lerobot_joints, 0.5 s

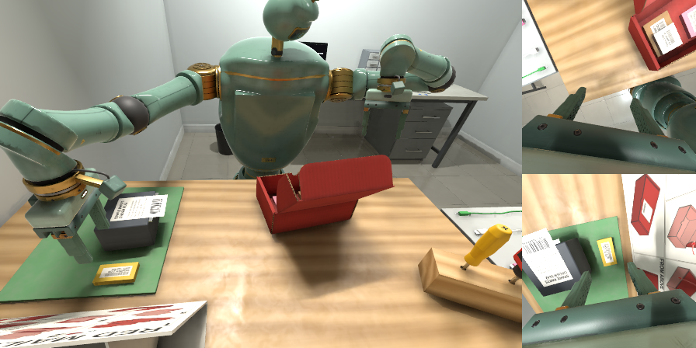R joints 100 34 -51 46 117 -142 -31, 667 -397 132, 0 2 -100, 100 3 0, 65. L joints 138 75 -89 141 154 -127 78, 370 293 201, 21 5 -98, -55 -82 -16, 80. Torso joints 188. Base. Camera 969 -140 498, -80 11 -59, 10 99 5
{"right_j1.pos": 99.6, "right_j2.pos": 33.9, "right_j3.pos": -51.3, "right_j4.pos": 45.7, "right_j5.pos": 117.0, "right_j6.pos": -142.5, "right_j7.pos": -30.9, "right_grip.pos": 59, "left_j1.pos": 138.5, "left_j2.pos": 74.7, "left_j3.pos": -88.7, "left_j4.pos": 141.1, "left_j5.pos": 154.1, "left_j6.pos": -127.0, "left_j7.pos": 78.4, "left_grip.pos": 73, "t1.pos": 187.8, "forward.pos": 0.0, "left.pos": 0.0, "turn_left.pos": 0.0}

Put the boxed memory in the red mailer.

{"right_j1.pos": 91.9, "right_j2.pos": 35.7, "right_j3.pos": -49.6, "right_j4.pos": 50.3, "right_j5.pos": 110.3, "right_j6.pos": -134.3, "right_j7.pos": -35.4, "right_grip.pos": 59, "left_j1.pos": 138.5, "left_j2.pos": 74.8, "left_j3.pos": -88.7, "left_j4.pos": 141.1, "left_j5.pos": 154.2, "left_j6.pos": -127.0, "left_j7.pos": 78.4, "left_grip.pos": 73, "t1.pos": 187.7, "forward.pos": 0.1, "left.pos": 0.0, "turn_left.pos": 0.0}
